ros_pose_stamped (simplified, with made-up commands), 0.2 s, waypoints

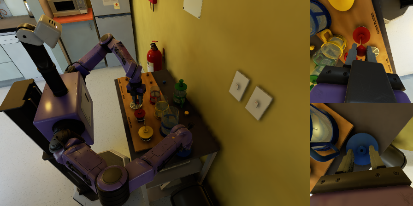R 577 -273 38, 25 26 -93, 71 -70 -1, 42. L 403 6 172, 0 0 -100, -81 59 0, 26. Base. Camera 322 -675 818, 18 69 -70, 96 -29 -3
right_pose: {position: {x: 0.5767, y: -0.2729, z: 0.0385}, orientation: {x: -0.908, y: -0.379, z: -0.165, w: 0.072}}
right_gripper: {position: 0.0417}
left_pose: {position: {x: 0.4030, y: 0.0060, z: 0.1721}, orientation: {x: -0.451, y: 0.893, z: 0.002, w: 0.001}}
left_gripper: {position: 0.0262}
base: {forward: 0.0000, left: 0.0000, turn_left: 0.000}

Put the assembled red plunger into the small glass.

right_pose: {position: {x: 0.5767, y: -0.2729, z: 0.0384}, orientation: {x: -0.908, y: -0.379, z: -0.165, w: 0.072}}
left_pose: {position: {x: 0.4160, y: 0.0175, z: 0.2043}, orientation: {x: -0.449, y: 0.893, z: 0.002, w: 0.001}}
left_gripper: {position: 0.0225}
base: {forward: 0.0001, left: 0.0000, turn_left: 0.000}
